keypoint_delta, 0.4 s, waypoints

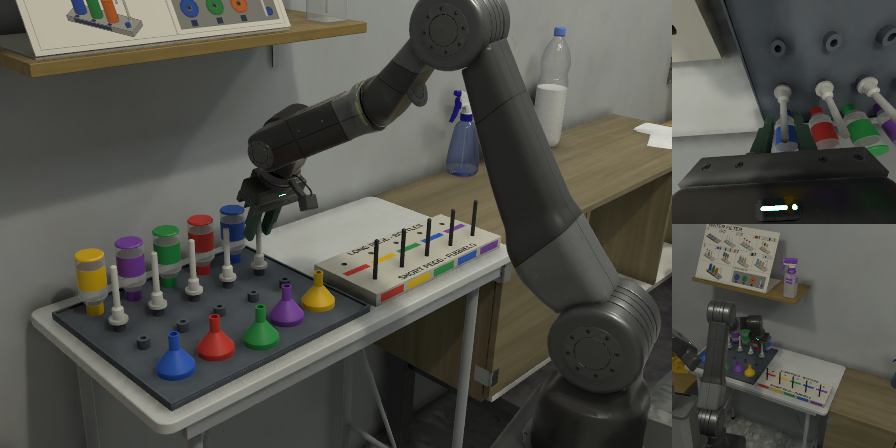R -127 546 1255, -30 91 30, -70 0 -71, 29. Base. Camera 641, 1 39 92, 100 -2 0

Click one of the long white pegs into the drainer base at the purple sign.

R500504500479499480520499520 B500500500
